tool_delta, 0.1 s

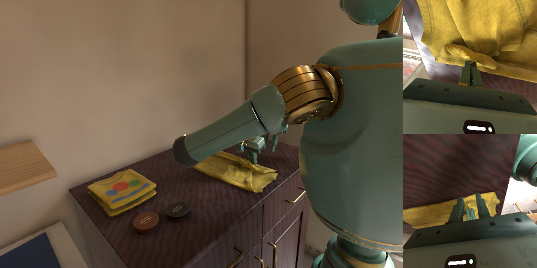R 259 411 895, -20 96 -20, 70 0 -72, 28. L 184 443 844, 21 96 20, -70 0 72, 3. Base. Camera 487, -2 35 94, 100 6 0

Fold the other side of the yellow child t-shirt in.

R496500504 L506501488500494500498 B500500500
